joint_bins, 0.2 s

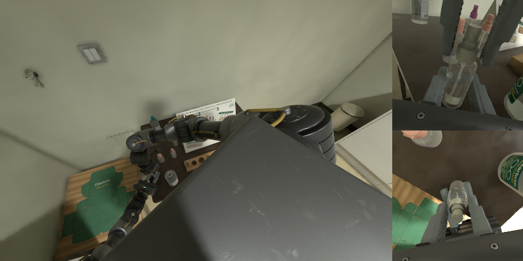R joints 49 4 -77 63 -76 -40 26, 465 -43 92, 0 0 -100, -92 -40 0, 31. L joints 22 6 -75 41 8 33 -151, 467 -48 38, 46 -86 -22, -88 -47 0, 32. Torso joints 928. Base. Head -44 54. Camera 102 -51 864, 42 -41 -81, -70 -72 0

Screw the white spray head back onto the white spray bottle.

137 127 109 128 133 143 57 73 128 128 128 128 128 128 128 54 128 128 128 128 128 128
